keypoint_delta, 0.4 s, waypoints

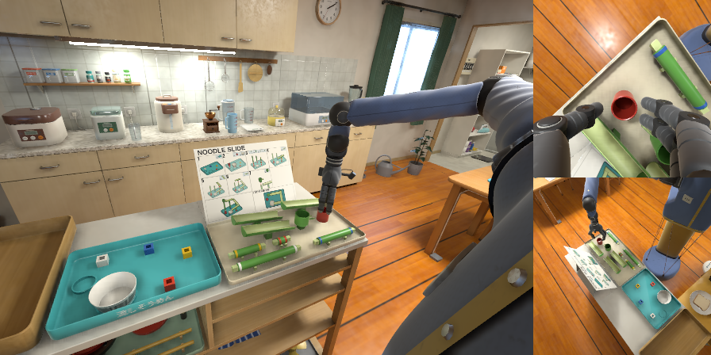R 268 517 835, 0 100 0, -33 0 -95, 60, tips 0 -42 177, 15 40 178, -15 40 178. Base. Camera 595, 2 44 90, 100 -5 0

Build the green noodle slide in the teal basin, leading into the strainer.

R497502500498500504500500494t500500500i500500500m500500500
